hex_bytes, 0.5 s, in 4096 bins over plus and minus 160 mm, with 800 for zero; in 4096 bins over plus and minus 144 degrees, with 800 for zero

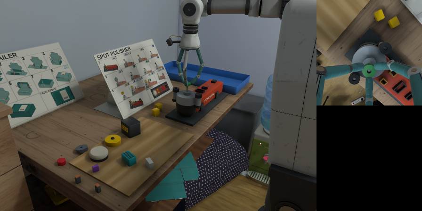R 125 386 1021, 0 100 0, 36 0 93, 23, tips 0 -18 199, 15 8 200, -16 9 199. Base. Camera 1297, 0 44 90, 100 0 0

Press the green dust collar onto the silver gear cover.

8098047E7800800800DA58007BC80C86684181979D830818800800800
